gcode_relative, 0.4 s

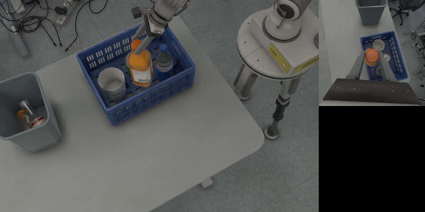R 588 -97 426, 51 -17 -84, -31 -95 0, 40. Camera 820 557 1439, -17 -38 -91, -88 48 -4

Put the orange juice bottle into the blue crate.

G91 G1 X54.4 Y-55.6 Z-6.2 A0.1 B-0.4 C0.5 S29.6
